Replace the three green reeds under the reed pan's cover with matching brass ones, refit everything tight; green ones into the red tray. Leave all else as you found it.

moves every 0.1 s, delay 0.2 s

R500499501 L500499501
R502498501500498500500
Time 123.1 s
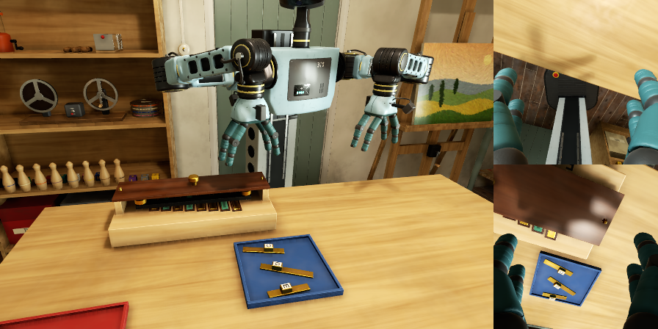C524 R502565418500600500586500551112t519434631i519566631m481566631r481434631e447526469 L594570457500600500414500449112t519566631i519434631m481434631r481566631e643526515

R507495499499491502500
R517491495498478504500
R531487491497461506500e523485475 L501500502
R548485491498444507500e535484466
R566487494499431506500e545486461
R581492502502423504500e553494459
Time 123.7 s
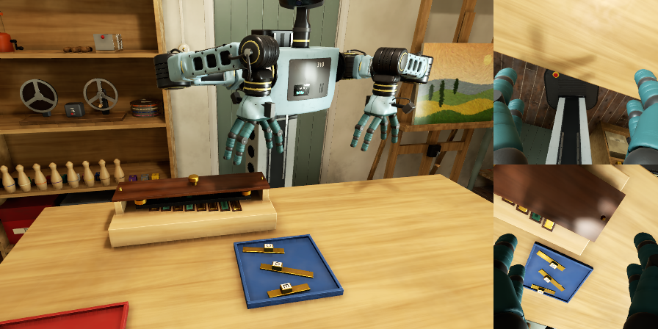C524 R506563417497600498574504567112t519434631i519566631m481566631r481434631e450523465 L594570457500600500414500449112t519566631i519434631m481434631r481566631e643526515

R588498510504421501500e558502461
R587503519506424498500e558511466
R577506523506434496500e551516474
R559506523506449495500e541515482
R538504517504468496500e526510490
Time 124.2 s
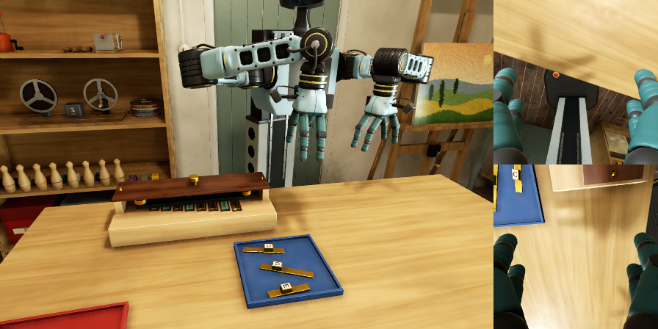C524 R537560417494600496480503598112t519434631i519566631m481566631r481434631e472521450 L594571457500600500414500449112t519566631i519434631m481434631r481566631e643526515

R519502510502484497500e514506495
hold
hold
hold
hold
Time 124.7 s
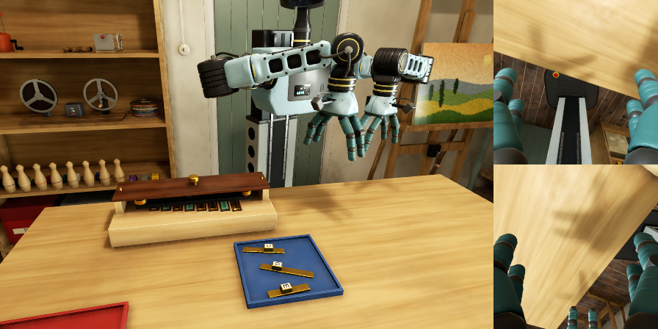C524 R553562423500600500437500578112t519434631i519566631m481566631r481434631e482525445 L594570457500600500414500449112t519566631i519434631m481434631r481566631e643526515

hold
R500499502
R500498503
hold
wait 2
R500499502500497500500t500502500i500498500m500498500r500502500 L496495504500497500500t500498500i500502500m500502500r500497500
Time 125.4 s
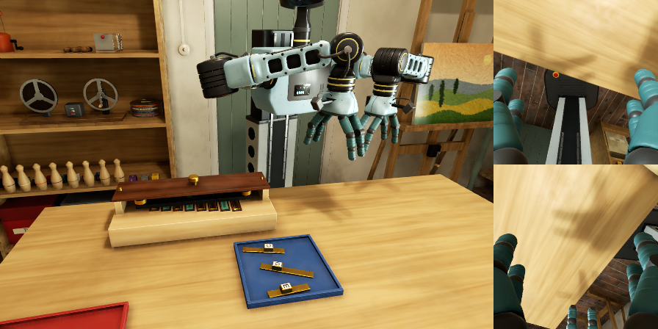C524 R553562424500600500437500578112t519434631i519566631m481566631r481434631e482525445 L594570457500600500414500449112t519566631i519434631m481434631r481566631e643526515

R500499502500493500500t500512500i500488500m500488500r500512500 L490491506500492500500t500488500i500512500m500512500r500488500
R500500502500491501500 L482484511500486500500t500488500i500512500m500512500r500488500
R500500501499491501500t500511500i500489500m500489500r500511500 L477480514500482500500t500489500i500511500m500511500r500489500
R500500501499493500500t500511499i500490499m500490499r500510499 L478480514500482500500t500489500i500511500m500511500r500489500
Rt500511500i500489500m500489500r500511500 L482483511499485500500t500489500i500511500m500511500r500489500
Rt500511500i500489500m500489500r500511500 L489489507t500489500i500511500m500511500r500489500
